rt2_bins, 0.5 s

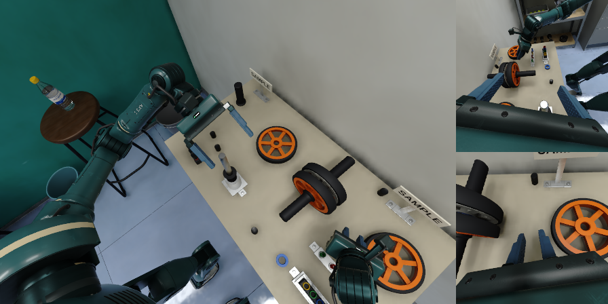R 593 -134 70, 58 18 -80, 30 -95 1, 27. L 459 196 297, 10 -82 -57, -93 12 -34, 110. Base. Camera 379 -30 748, 14 43 -89, 79 -59 -16

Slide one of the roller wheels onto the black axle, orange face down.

0 133 89 129 128 128 128 192 128 128 128 128 128 128 0 128 128 128
